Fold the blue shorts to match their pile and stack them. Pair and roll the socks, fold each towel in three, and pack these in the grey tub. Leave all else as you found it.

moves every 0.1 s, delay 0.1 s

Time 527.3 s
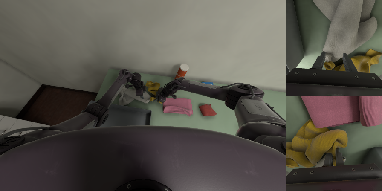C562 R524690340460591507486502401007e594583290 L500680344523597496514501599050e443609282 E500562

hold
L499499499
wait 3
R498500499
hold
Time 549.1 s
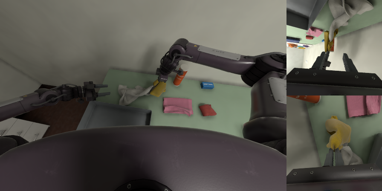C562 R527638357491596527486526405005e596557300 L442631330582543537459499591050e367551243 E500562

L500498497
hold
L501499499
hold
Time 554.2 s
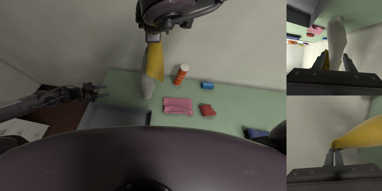C562 R506552357500553585500585447005e572488281 L443631329583542537459500591050e368551244 E500562

hold
hold
hold
hold
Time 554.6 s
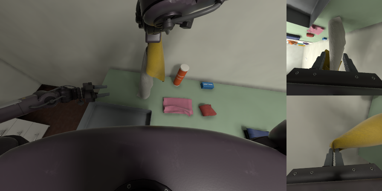C562 R506552357500553585500585447005e572488281 L443631329583542537459500591050e368551244 E500562

hold
hold
hold
hold
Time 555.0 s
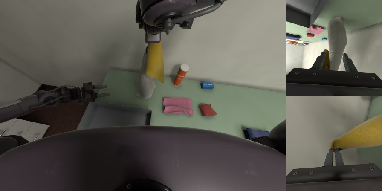C562 R506552357500553585500585447005e572488281 L443631329583542537459500591050e368551244 E500562

hold
hold
hold
hold
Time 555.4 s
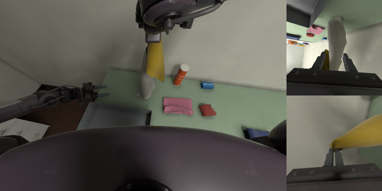C562 R506552357500553585500585447005e572488281 L443631329583542537459500591050e368551244 E500562

hold
hold
hold
hold
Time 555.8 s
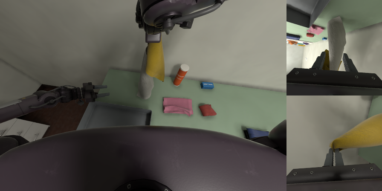C562 R506552357500553585500585447005e572488281 L443631329583542537459500591050e368551244 E500562

hold
hold
hold
hold
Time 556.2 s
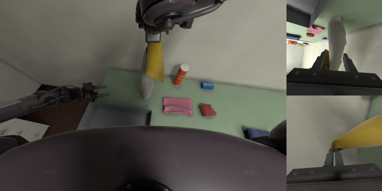C562 R506552357500553585500585447005e572488281 L443631329583542537459500591050e368551244 E500562

hold
hold
hold
hold
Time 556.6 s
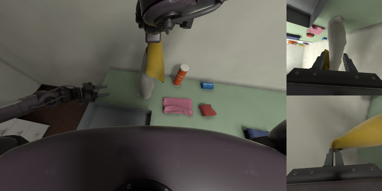C562 R506552357500553585500585447005e572488281 L443631329583542537459500591050e368551244 E500562

hold
hold
hold
hold
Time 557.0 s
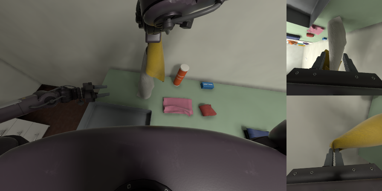C562 R506552357500553585500585447005e572488281 L443631329583542537459500591050e368551244 E500562

hold
hold
hold
hold
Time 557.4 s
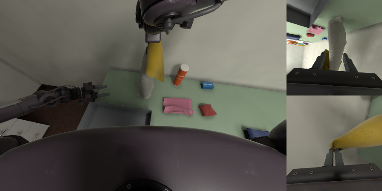C562 R506552357500553585500585447005e572488281 L443631329583542537459500591050e368551244 E500562

hold
hold
hold
hold
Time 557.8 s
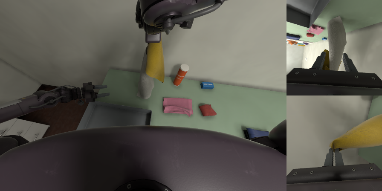C562 R506552357500553585500585447005e572488281 L443631329583542537459500591050e368551244 E500562

hold
hold
hold
hold
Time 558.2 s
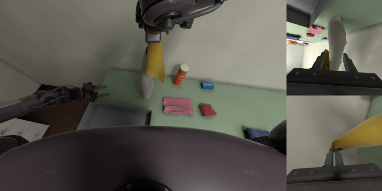C562 R506552357500553585500585447005e572488281 L443631329583542537459500591050e368551244 E500562

hold
hold
L501498499
R501493498e498494501 L501493499e500495502
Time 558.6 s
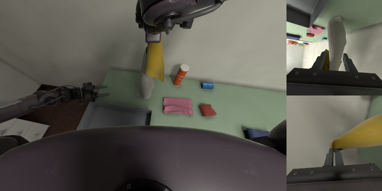C562 R506552357500553585500585447005e572488281 L443631329583542537459500591050e368551243 E500562

R501484498e498486501 L501485498e500486502
R502477498e499480501 L501478498e500480501
R502474498e500479500 L501473499e500478500
R502474499e499479500 L501475498e500479500
